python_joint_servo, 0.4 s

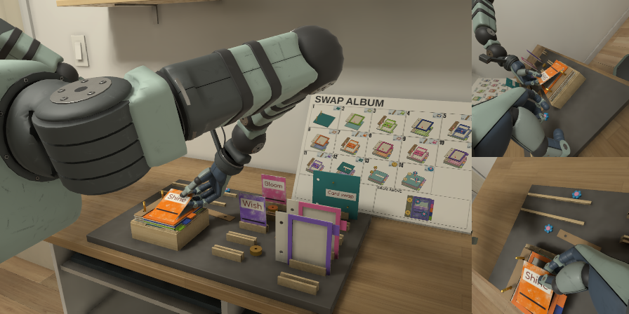R joints 106 33 50 96 23 -30 11, 450 -40 102, -61 68 -40, 63 11 -77, 0, tips 13 35 104, 17 46 106, 4 43 104, -11 40 102. L joints 128 34 25 106 4 -32 -100, 457 140 125, 1 -1 -100, 0 100 -1, 24, tips 13 -14 90, 13 -65 92, 5 -36 62, -8 -34 55. Torso joints 710. Base. Camera -209 -526 470, 83 45 -33, 47 -88 -3
right.servo_j([1.842, 0.571, 0.876, 1.681, 0.401, -0.529, 0.190])
right.gripper.move(0.000)
right.move_thumb(0.013, 0.035, 0.104)
right.move_index(0.017, 0.046, 0.106)
right.move_middle(0.004, 0.043, 0.104)
right.move_ring(-0.011, 0.040, 0.102)
left.servo_j([2.235, 0.591, 0.442, 1.853, 0.068, -0.551, -1.749])
left.gripper.move(0.024)
left.move_thumb(0.013, -0.014, 0.090)
left.move_index(0.013, -0.065, 0.092)
left.move_middle(0.005, -0.036, 0.062)
left.move_ring(-0.008, -0.034, 0.055)
torso.move(0.710)
base.move(0.000, 0.000, 0.000)

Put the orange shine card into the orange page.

right.servo_j([1.857, 0.573, 0.875, 1.707, 0.419, -0.491, 0.219])
right.move_thumb(0.012, 0.046, 0.100)
right.move_index(0.017, 0.037, 0.103)
right.move_middle(0.004, 0.041, 0.103)
right.move_ring(-0.010, 0.039, 0.102)
left.move_ring(-0.008, -0.034, 0.054)
